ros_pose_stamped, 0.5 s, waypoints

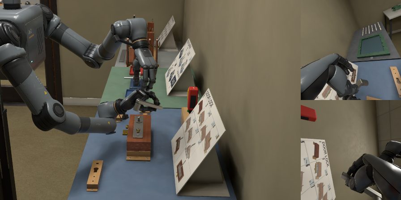R 599 -49 241, 80 -59 -11, 37 33 87, 7, tips 18 34 123, 25 58 124, 6 57 124, -14 42 56. L 545 -101 345, -11 -3 -99, -57 82 4, 40, tips 17 -19 124, 26 -75 125, 6 -75 125, -13 -40 67. Base. Camera 586 -1481 826, 0 93 -37, 100 1 3
right_pose: {position: {x: 0.5995, y: -0.0495, z: 0.2407}, orientation: {x: 0.560, y: 0.493, z: 0.138, w: 0.651}}
right_gripper: {position: 0.0075}
right_thumb: {thumb_x: 0.0179, thumb_y: 0.0335, thumb_z: 0.1231}
right_index: {index_x: 0.0245, index_y: 0.0585, index_z: 0.1244}
right_middle: {middle_x: 0.0056, middle_y: 0.0565, middle_z: 0.1242}
right_ring: {ring_x: -0.0135, ring_y: 0.0424, ring_z: 0.0563}
left_pose: {position: {x: 0.5455, y: -0.1008, z: 0.3446}, orientation: {x: 0.299, y: -0.952, z: -0.004, w: 0.057}}
left_gripper: {position: 0.0401}
left_thumb: {thumb_x: 0.0170, thumb_y: -0.0185, thumb_z: 0.1239}
left_index: {index_x: 0.0261, index_y: -0.0748, index_z: 0.1250}
left_middle: {middle_x: 0.0056, middle_y: -0.0754, middle_z: 0.1248}
left_ring: {ring_x: -0.0131, ring_y: -0.0403, ring_z: 0.0668}
base: {forward: 0.0000, left: 0.0000, turn_left: 0.000}

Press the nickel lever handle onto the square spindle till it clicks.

right_pose: {position: {x: 0.5997, y: -0.0497, z: 0.2428}, orientation: {x: 0.560, y: 0.494, z: 0.138, w: 0.651}}
right_gripper: {position: 0.0000}
right_thumb: {thumb_x: 0.0209, thumb_y: 0.0665, thumb_z: 0.1081}
right_index: {index_x: 0.0235, index_y: 0.0415, index_z: 0.1174}
right_middle: {middle_x: 0.0056, middle_y: 0.0414, middle_z: 0.1157}
right_ring: {ring_x: -0.0134, ring_y: 0.0424, ring_z: 0.0564}
left_pose: {position: {x: 0.5426, y: -0.1036, z: 0.3314}, orientation: {x: 0.300, y: -0.953, z: -0.011, w: 0.037}}
left_gripper: {position: 0.0404}
left_thumb: {thumb_x: 0.0169, thumb_y: -0.0190, thumb_z: 0.1235}
left_index: {index_x: 0.0262, index_y: -0.0748, index_z: 0.1250}
left_middle: {middle_x: 0.0056, middle_y: -0.0755, middle_z: 0.1249}
left_ring: {ring_x: -0.0131, ring_y: -0.0403, ring_z: 0.0669}
